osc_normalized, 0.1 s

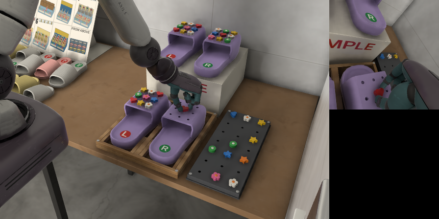R 497 -203 84, 2 -2 -100, 72 -70 3, 7, tips 15 30 124, 15 61 126, 7 44 69, -9 41 61, -22 40 56. Base. Camera -233 -516 656, 71 37 -59, 46 -89 0

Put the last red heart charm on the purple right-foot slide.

[0.000, 0.000, 0.000, 0.000, 0.000, 0.000, 0.81, 0.000, -0.014, 0.001, 0.000, 0.013, 0.000, 0.000, 0.000, 0.000, 0.000, 0.000, 0.000, 0.000, 0.000, 0.000, 0.000, 0.000, 0.000]
